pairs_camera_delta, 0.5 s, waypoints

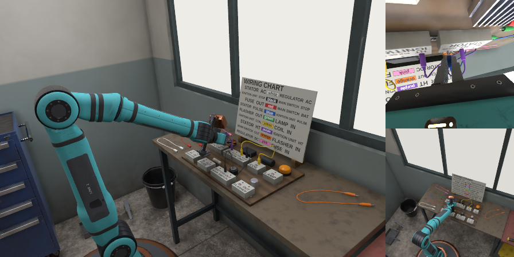R 148 62 1332, 52 21 83, -82 -15 55, 10. Base. Camera 658, -10 -92 -39

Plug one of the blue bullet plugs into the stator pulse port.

position x=+1 y=+16 z=+7 rotation rx=+0.0 ry=+0.0 rz=+0.0 grip=-9 | base forward=+0 left=+0 turn_left=+0.0
